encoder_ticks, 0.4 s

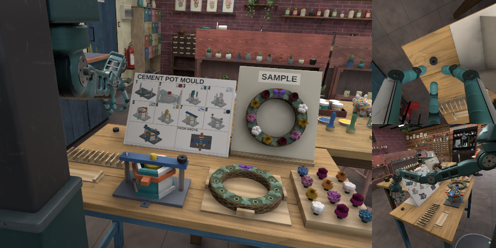R joints -11 66 40 16 -70 156, 715 149 116, 0 0 -100, -83 -56 0, 37, tips 0 -27 152, 23 13 152, -23 13 152. Torso joints 559. Base. Camera -411 -327 520, 92 12 -37, 14 -99 4
1927,2801,2503,2230,1257,3821,37,0,-27,152,23,13,152,-23,13,152,559,0,0,2048

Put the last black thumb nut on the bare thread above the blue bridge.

1927,2807,2510,2228,1244,3825,38,0,-27,153,23,13,152,-23,14,152,512,0,0,2048
